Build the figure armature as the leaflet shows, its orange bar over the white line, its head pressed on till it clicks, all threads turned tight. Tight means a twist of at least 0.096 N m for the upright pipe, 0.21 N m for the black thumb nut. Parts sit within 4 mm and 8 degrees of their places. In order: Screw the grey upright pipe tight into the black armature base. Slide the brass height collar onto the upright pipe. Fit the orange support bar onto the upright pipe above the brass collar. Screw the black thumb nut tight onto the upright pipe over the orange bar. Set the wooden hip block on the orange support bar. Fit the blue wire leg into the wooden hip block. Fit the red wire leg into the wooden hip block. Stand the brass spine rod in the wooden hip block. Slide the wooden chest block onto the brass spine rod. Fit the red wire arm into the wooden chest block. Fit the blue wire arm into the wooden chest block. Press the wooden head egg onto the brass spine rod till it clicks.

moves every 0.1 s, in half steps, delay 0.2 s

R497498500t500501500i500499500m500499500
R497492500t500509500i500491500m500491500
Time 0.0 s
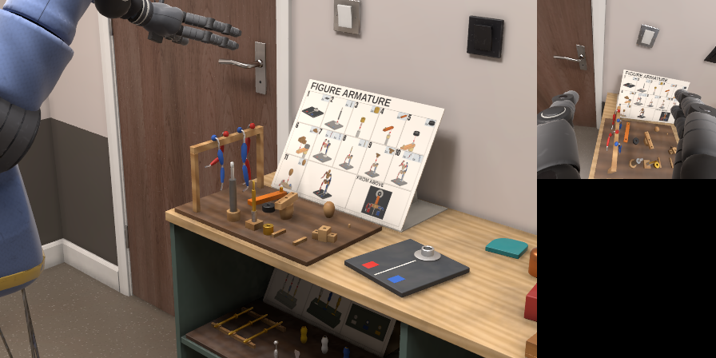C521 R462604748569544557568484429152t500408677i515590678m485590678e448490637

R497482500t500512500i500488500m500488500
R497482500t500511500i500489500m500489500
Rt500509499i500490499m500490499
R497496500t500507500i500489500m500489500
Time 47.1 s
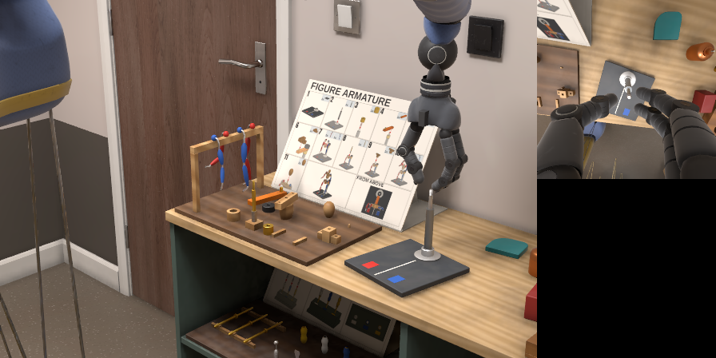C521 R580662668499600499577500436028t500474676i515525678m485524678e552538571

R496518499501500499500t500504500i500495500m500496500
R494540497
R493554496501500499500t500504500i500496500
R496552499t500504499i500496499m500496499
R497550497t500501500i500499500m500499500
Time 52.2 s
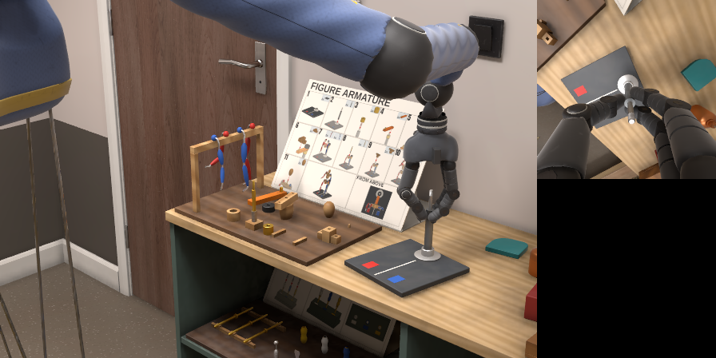C521 R580680666501600500600500507001t500487676i515514678m485507677e542574567

R497496503t500504498i500496499m500498499e503494506
R497496503500492500500t500501500i500499500m500499500e507484507
R497496503500466500500t500498500i500501500m500501500e516462507
R497496503500440500500t500497500i500503500m500503500e523442508
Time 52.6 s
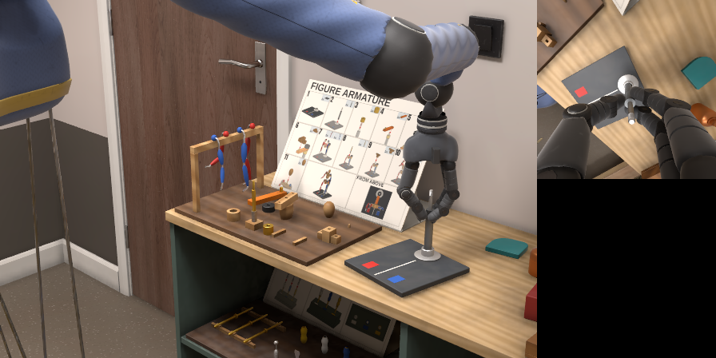C521 R580680666500600500600500506001t500487676i515514678m485507677e542574568

R499496501500424500500t500496499i500504499m500505500e520444508
R497496500500418500500i500504500
R497496500500412500500t500498500m500506501
R497496500500406500500i500501500m500505501
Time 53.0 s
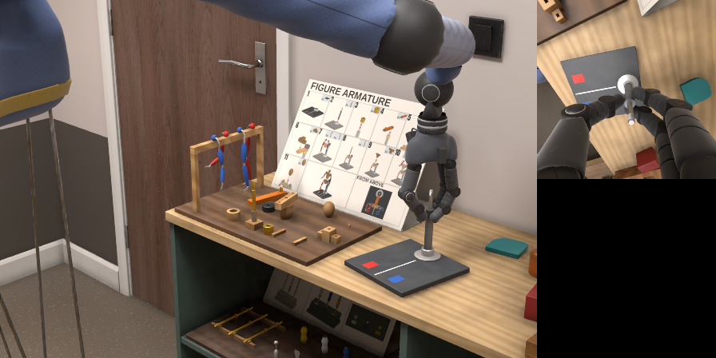C521 R580680666500600500591500540006t500484676i515517678m485508676e546564568

R499494501500400500500i500499500m500505502e507482510
R497496503500398500500i500498500m500505502
R497496503500398500500
R499496499500398500500
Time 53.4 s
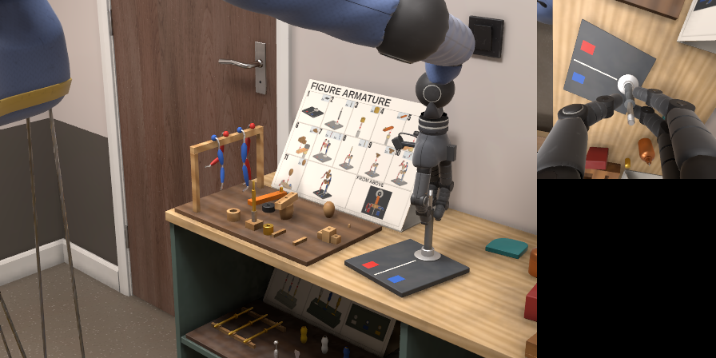C521 R580680666500600500548500588011t500482676i515519678m485512676e547560568

R501494499500398500500
R501496499500400500500m500498499e506482514
R500498500499400499500
R500494503499400499500
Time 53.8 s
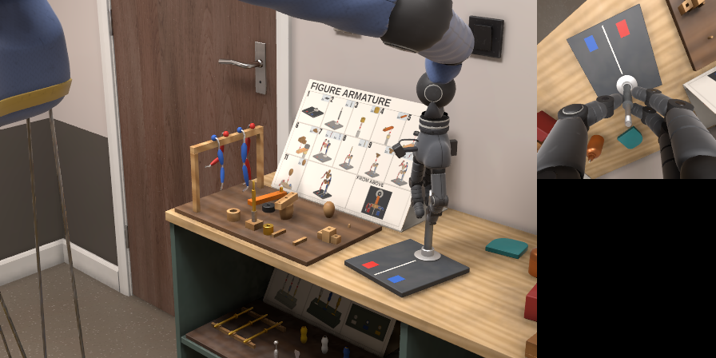C521 R581680666500600500467499595012t500482676i515517678m485515678e549555569

R497496503499400499500t500499500m500502500
R499496501500400500500
R499496501500400500500e504482513
R499494501499398499500
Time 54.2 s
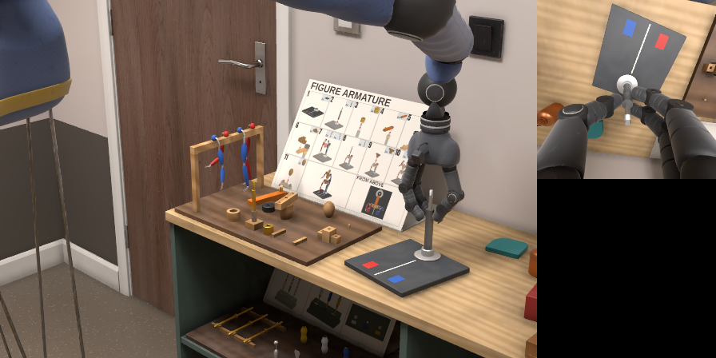C521 R581680666500600500413500549012t500481676i515517678m485515677e550552571

R497496503499398499500
R496496504500396500500i500501500m500501500
R496496501500396500500m500501501
R496496501499396499500e505480518
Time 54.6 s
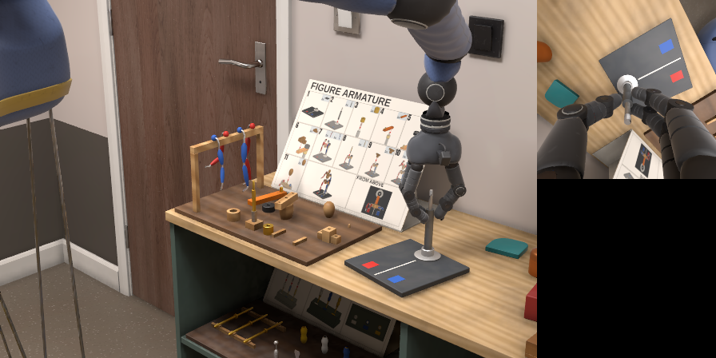C521 R581680667500600500401500486013t500481676i515517678m485516677e551548573

R494498500499396499500m500501501
R494494503500396500500
R493496502500394500500
R493496502500396500500
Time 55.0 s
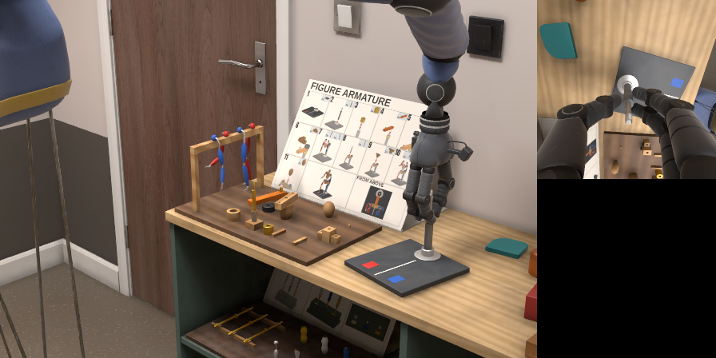C521 R581680667500600500437500422014t500481676i515518678m485518678e552544575

R494496500499394499500e503478520
R493496499499396499500
R494496500500396500500
R496496496500396500500
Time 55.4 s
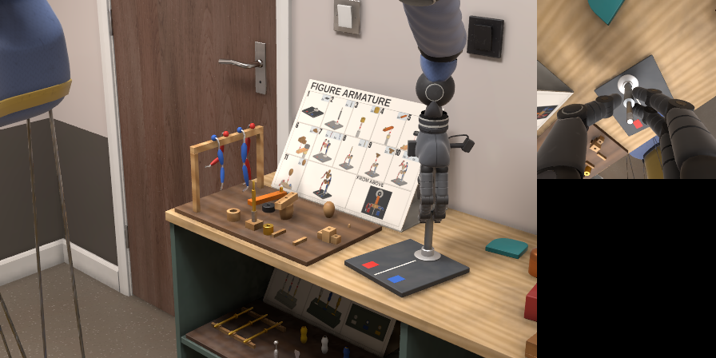C521 R580680668500600500508500400015t500481676i515518678m485518678e552540577

R497496497500412500500
R496496496500450500500
hold
R497496500
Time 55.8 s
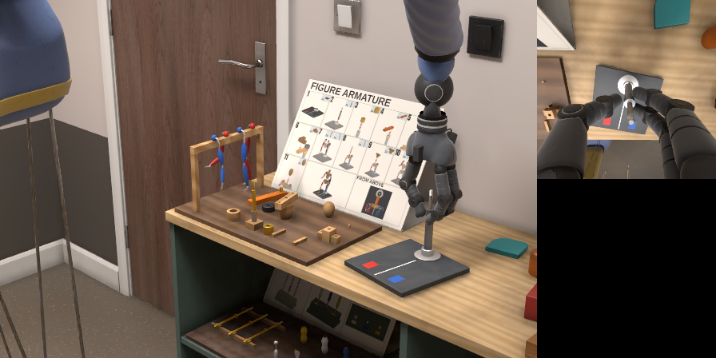C521 R580680667500600500572500430015t500481676i515518678m485518678e553535578

hold
hold
Rt500502500i500498500m500497500
R499496499500506500500t500504500i500495500m500495500
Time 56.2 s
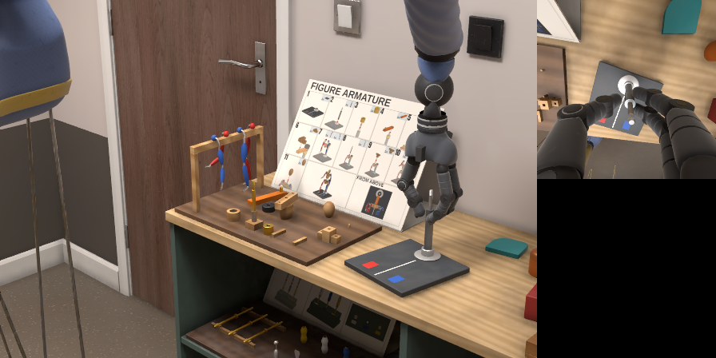C521 R580680668500600500577500436015t500481676i515518678m485518678e553535578

R499496499500528500500m500494500
R497496500500554500500t500504500i500495500m500494500
R497498500500580500500t500504501i500499500m500499500e497518503
R499498501500596500500t500504500i500501500
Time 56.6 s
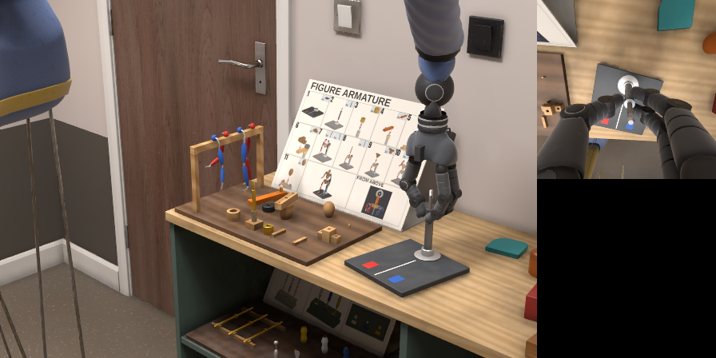C521 R580680667500600500567500426007t500484676i515515678m485514679e553535578

R499498501500602500500t500501499i500498499m500497498
R499498499500602500500t500504497i500495498m500493497
R499498496500602500500t500506496i500492497m500491496
R499496499500602500500t500508497m500493498
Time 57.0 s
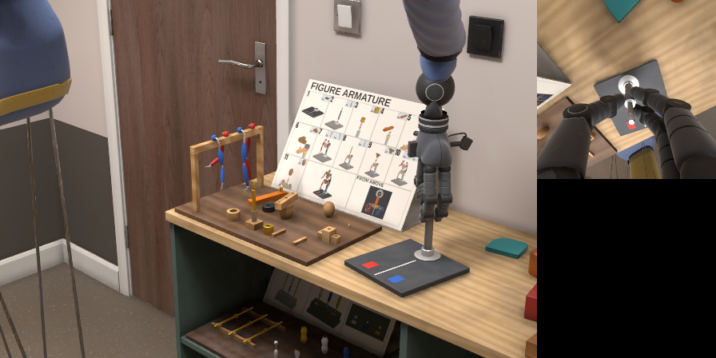C521 R581680668500600500506500400005t500486677i515514678m485513678e552539577

R497496497500602500500t500508497i500494498e496522499
R497496497501602499500m500496499
R497496497501602499500t500509496
R497496497500602500500m500497499
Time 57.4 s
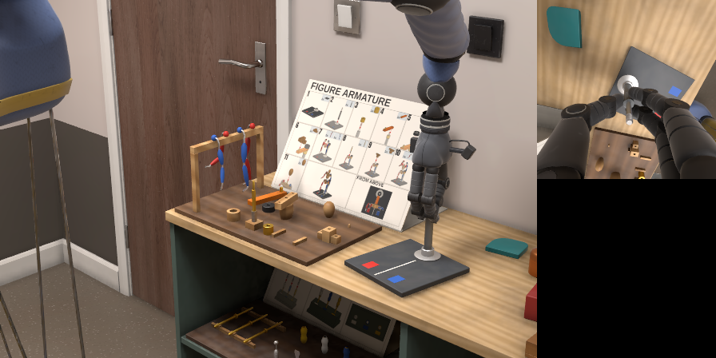C521 R581680667500600500437500422003t500485676i515512677m485509677e552544575

R497496497501602501500
R496496496501602501500e496520499
R496496496500602500500
R494496497500602500500
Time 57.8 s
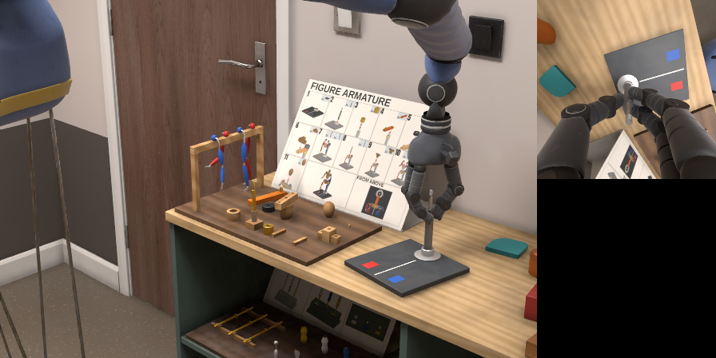C521 R582680667500600500401500485003t500485676i515512677m485509677e551548573

R493496496500600500500
R493496496500600500500
R491496497500600500500t500508497m500495498e494520497
R491496497501602501500e496516499
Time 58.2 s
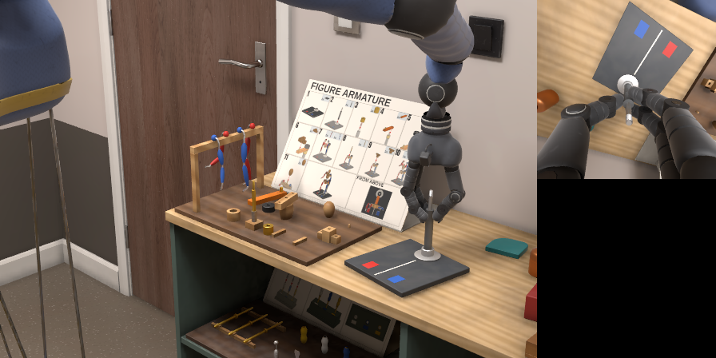C521 R582680666500600500417500555003t500485676i515512677m485509677e550552571

R491496497501602501500
R490496499500602500500
R492496500500600500500
R490496502500602500500
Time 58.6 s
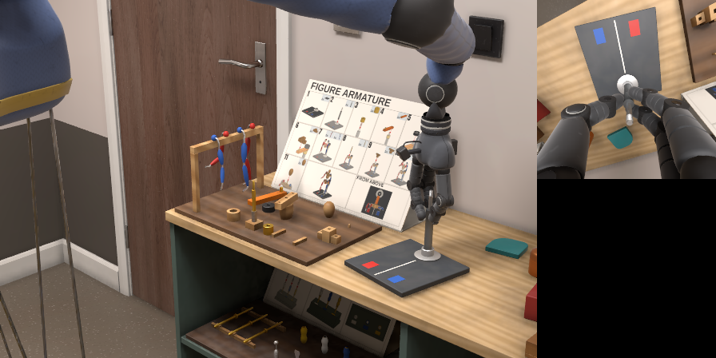C521 R581680666500600500485500599002t500486676i515512677m485509677e548556569

R490496502501602501500e494518500
R492496503501600501500
R492496503500600500500
R492496503500602500500
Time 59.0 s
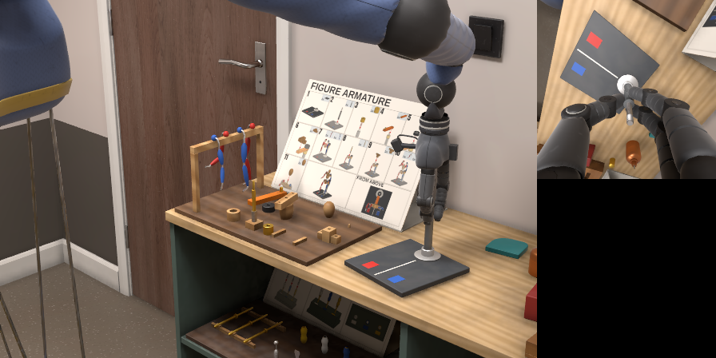C521 R581680666500600500548500588002t500486676i515512678m485509678e547559568

R493496504501602499500
R493496504501600499500e494518506
R494496503500580500500
R494496503500540500500
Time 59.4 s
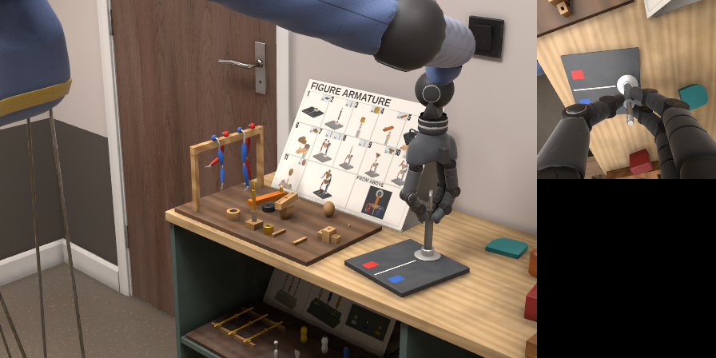C521 R580680666500600500594500533002t500486676i515512678m485510678e546564568

R496496501
hold
hold
Ri500495498m500495498
R497496500500494500500t500502499i500499499m500500499
